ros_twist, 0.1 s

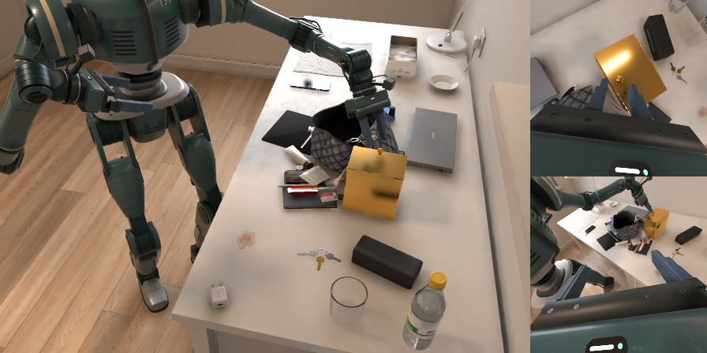R 360 -122 411, -6 89 -45, 100 7 0, 110. L 551 443 192, 58 -2 -81, -3 -100 0, 37. Camera 1302 -355 987, -64 39 -66, 52 86 0

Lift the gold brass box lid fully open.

right_twist: {linear: {x: 0.000, y: 0.000, z: 0.000}, angular: {x: 0.00, y: 0.00, z: 0.00}}
right_gripper: {position: 0.110}
left_twist: {linear: {x: 0.058, y: -0.007, z: -0.046}, angular: {x: 0.00, y: 0.00, z: 0.00}}
left_gripper: {position: 0.029}
